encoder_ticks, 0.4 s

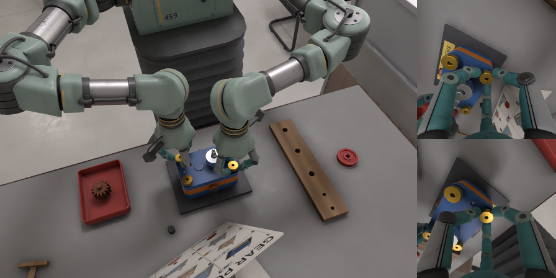R joints 96 33 -107 119 -119 90 51, 416 -125 94, 0 0 -100, -99 -15 0, 24, tips 0 -20 145, 18 9 146, -17 10 145. L joints 87 12 -94 92 -126 103 106, 484 -5 93, 0 0 -100, 54 84 0, 25, tips 0 21 146, 18 -10 146, -18 -10 145. Torso joints 334. Base. Camera 864 -162 763, -57 15 -80, 31 95 -5
3143,2420,825,3406,692,3068,2630,24,0,-20,145,18,9,146,-17,10,145,3038,2184,974,3099,619,3216,3252,25,0,21,146,18,-10,146,-18,-10,145,334,0,0,2048

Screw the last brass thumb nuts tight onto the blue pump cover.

3149,2419,821,3406,698,3062,2653,6,0,-11,141,5,3,139,-5,3,139,3041,2186,971,3099,624,3211,3235,5,0,9,141,2,-1,138,-3,-2,138,333,0,0,2048
